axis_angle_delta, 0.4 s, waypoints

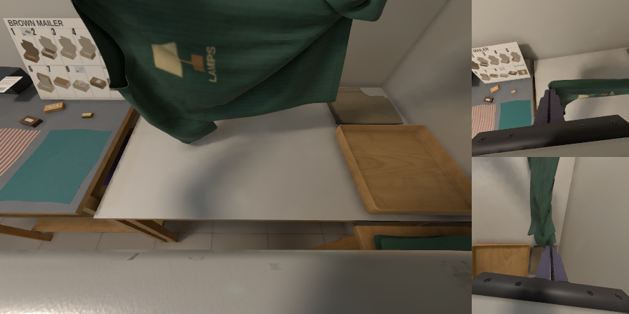R 581 -288 1294, 47 0 -88, 88 0 47, 4. L 581 304 1292, 48 0 -88, 0 -100 0, 2. Base. Head 0 56. Camera 141 0 1357, 56 0 -83, 0 -100 0

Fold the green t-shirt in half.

right position: 0.0 0.0 0.0; rotation: -0.65 -0.64 0.40 0.2; gripper: 0.0
left position: 0.0 0.0 0.0; rotation: 0.32 -0.21 0.92 0.2; gripper: 0.0
head: 0.1 -0.1
